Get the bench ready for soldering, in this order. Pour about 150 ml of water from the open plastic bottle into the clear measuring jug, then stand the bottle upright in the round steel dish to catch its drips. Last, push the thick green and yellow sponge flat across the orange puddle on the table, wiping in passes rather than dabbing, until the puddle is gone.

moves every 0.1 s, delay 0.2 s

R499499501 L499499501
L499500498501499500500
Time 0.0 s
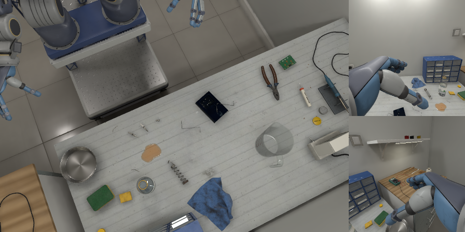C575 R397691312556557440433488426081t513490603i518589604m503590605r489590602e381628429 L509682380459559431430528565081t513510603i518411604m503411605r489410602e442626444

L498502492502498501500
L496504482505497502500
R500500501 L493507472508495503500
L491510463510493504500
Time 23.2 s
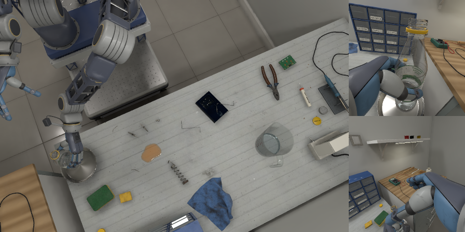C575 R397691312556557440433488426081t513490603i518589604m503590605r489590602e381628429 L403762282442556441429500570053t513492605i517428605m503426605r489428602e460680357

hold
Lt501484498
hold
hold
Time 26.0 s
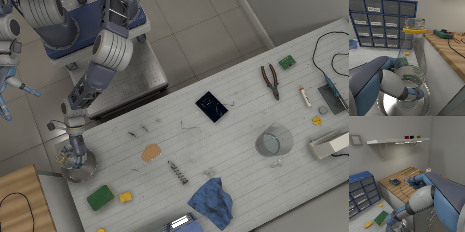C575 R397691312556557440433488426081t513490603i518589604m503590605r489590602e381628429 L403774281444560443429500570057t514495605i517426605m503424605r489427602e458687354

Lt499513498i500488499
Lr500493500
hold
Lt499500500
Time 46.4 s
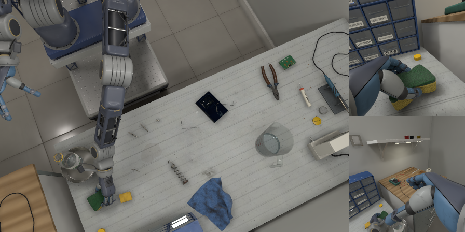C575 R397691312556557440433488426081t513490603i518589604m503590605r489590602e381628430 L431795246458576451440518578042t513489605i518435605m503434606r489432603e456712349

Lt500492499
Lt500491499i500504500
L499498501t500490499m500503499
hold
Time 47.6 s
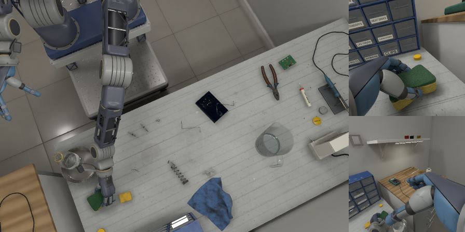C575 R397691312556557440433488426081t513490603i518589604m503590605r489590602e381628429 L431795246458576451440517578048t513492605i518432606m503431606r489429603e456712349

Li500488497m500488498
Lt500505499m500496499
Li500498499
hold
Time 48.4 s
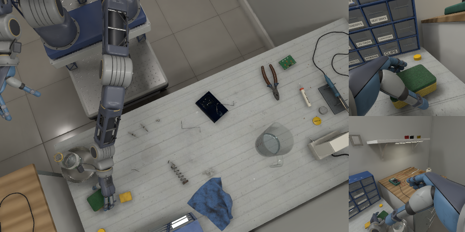C575 R397691312556557440433488426081t513490603i518589604m503590605r489590602e381628429 L431795246458576451440517578081t513511603i518411604m503410605r489410602e456712349

hold
hold
hold
L500498501
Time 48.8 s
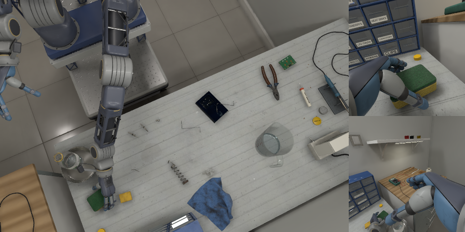C575 R397691312556557440433488426081t513490603i518589604m503590605r489590602e381628429 L431795246458576451440517578081t513511603i518411604m503410605r489410602e456712349

hold
hold
L500498501
hold
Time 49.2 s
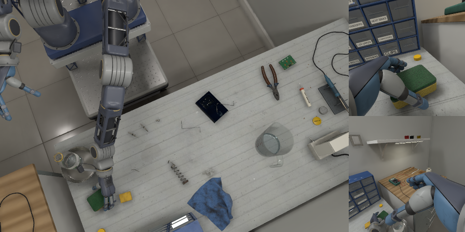C575 R397691312556557440433488426081t513490603i518589604m503590605r489590602e381628429 L431794246458576451440518578081t513511603i518411604m503410605r489410602e456712349

hold
L500498501
L499495501
L500491501
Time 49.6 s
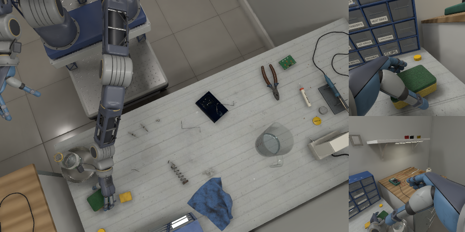C575 R397691312556557440433488426081t513490603i518589604m503590605r489590602e381628429 L431794246458576451440517578081t513511603i518411604m503410605r489410602e456712349

L501484501
L503477502
L505470504
L509466507
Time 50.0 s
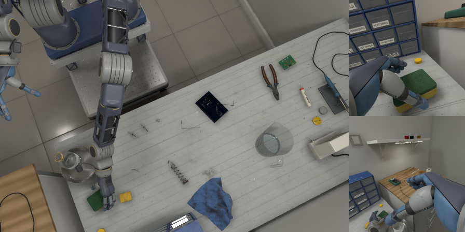C575 R397691312556557440433488426081t513490603i518589604m503590605r489590602e381628429 L431789246458576451440518578081t513511603i518411604m503410605r489410602e456708349

L512463510
L514462512
L513464513
L512470512e513472512
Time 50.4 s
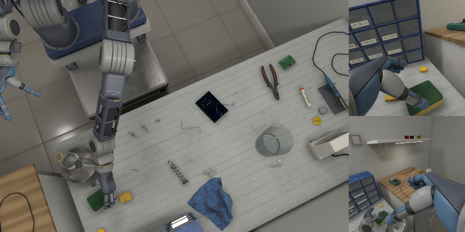C575 R397691312556557440433488426081t513490603i518589604m503590605r489590602e381628429 L435774249458576451440518578081t513511603i518411604m503410605r489410602e460694352

L508479509e509482509
L505487506e505489506
L502493503e502495503
Le501498501
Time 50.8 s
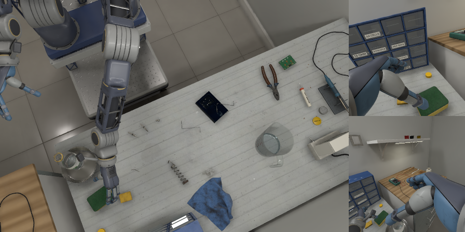C575 R397691312556557440433488426081t513490603i518589604m503590605r489590602e381628430 L440763254458576451440518578081t513511603i518411604m503410605r489410602e465682357

hold
hold
hold
hold
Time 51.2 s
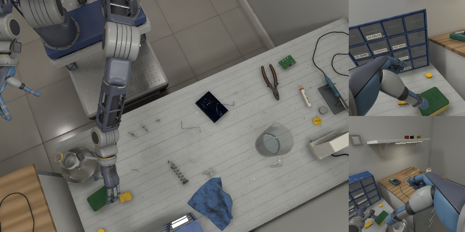C575 R397691312556557440433488426081t513490603i518589604m503590605r489590602e381628429 L440762254458576451440517578081t513511603i518411604m503410605r489410602e465681357

hold
hold
hold
hold
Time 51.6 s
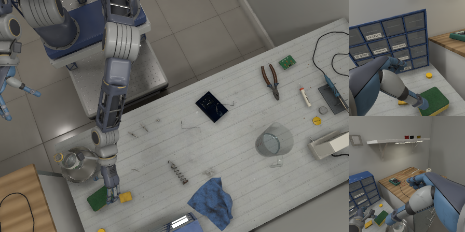C575 R397691312556557440433488426081t513490603i518589604m503590605r489590602e381628429 L440762254458576451440517578081t513511603i518411604m503410605r489410602e465681357

hold
hold
hold
hold
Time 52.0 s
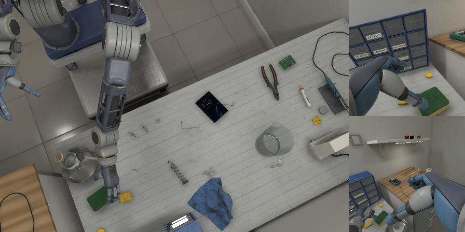C575 R397691312556557440433488426081t513490603i518589604m503590605r489590602e381628429 L440762254458576451440517578081t513511603i518411604m503410605r489410602e465681357

hold
hold
hold
hold
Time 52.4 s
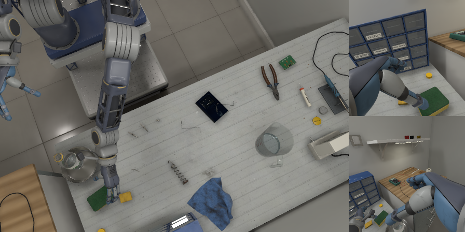C575 R397691312556557440433488426081t513490603i518589604m503590605r489590602e381628429 L440762254458576451440517578081t513511603i518411604m503410605r489410602e465681357

hold
hold
hold
hold
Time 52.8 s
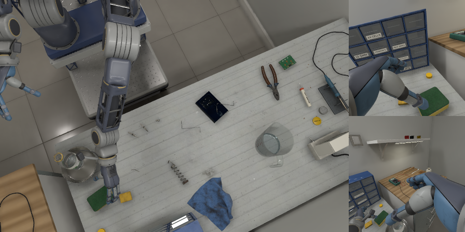C575 R397691312556557440433488426081t513490603i518589604m503590605r489590602e381628429 L440762254458576451440517578081t513511603i518411604m503410605r489410602e465681357

hold
hold
hold
hold
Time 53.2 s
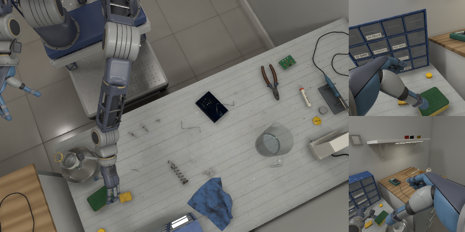C575 R397691312556557440433488426081t513490603i518589604m503590605r489590602e381628429 L440762254458576451440517578081t513511603i518411604m503410605r489410602e465681357

hold
hold
hold
hold
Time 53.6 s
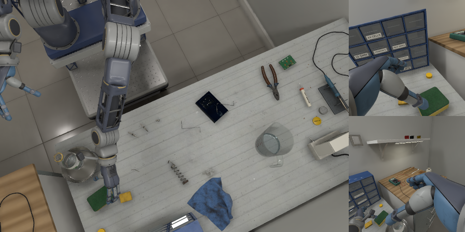C575 R397691312556557440433488426081t513490603i518589604m503590605r489590602e381628429 L440762254458576451440517578081t513511603i518411604m503410605r489410602e465681357

done
